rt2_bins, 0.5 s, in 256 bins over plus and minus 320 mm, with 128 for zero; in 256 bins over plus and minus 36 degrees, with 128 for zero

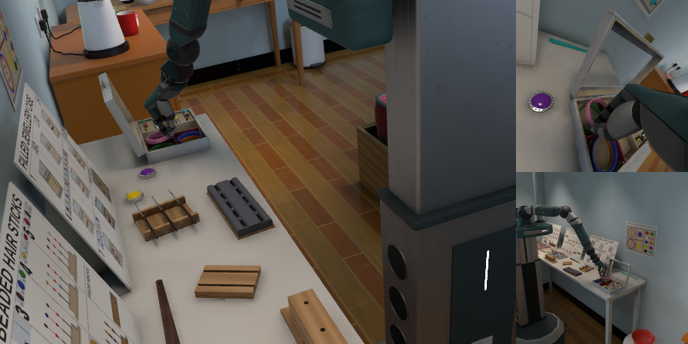R 541 409 63, -6 -5 -100, 78 62 -8, 0, tips 15 37 124, 17 51 125, 7 45 63. Base. Camera -782 513 615, 86 -21 -47, -30 -94 -14

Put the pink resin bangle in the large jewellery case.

0 128 128 118 128 129 128 255 128 128 128 128 128 128 128 128 128 128 128 128
